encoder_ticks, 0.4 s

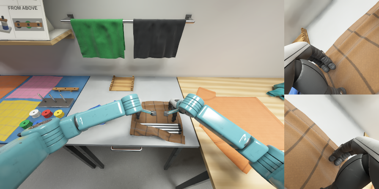R joints 45 32 -48 108 19 -83 51, 540 -166 779, -2 0 -100, 100 -1 -2, 66, tips 15 8 125, 21 89 126, 4 89 125. L joints 64 16 -73 95 21 -85 70, 542 23 778, -2 0 -100, -100 1 2, 46, tips 16 -22 124, 21 -80 126, 4 -86 125. Torso joints 233. Base. Head 0 45. Camera 180 0 1290, 71 0 -71, 0 -100 0
2564,2416,1499,3280,2267,1107,2631,66,15,8,125,21,89,126,4,89,125,2772,2225,1220,3127,2284,1081,2848,46,16,-22,124,21,-80,126,4,-86,125,233,0,0,2048,2049,2559

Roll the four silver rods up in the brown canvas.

2558,2420,1499,3292,2265,1102,2635,63,15,8,124,21,85,125,4,85,125,2767,2228,1219,3142,2281,1071,2853,62,15,-8,125,21,-85,126,4,-85,125,233,0,0,2048,2050,2559
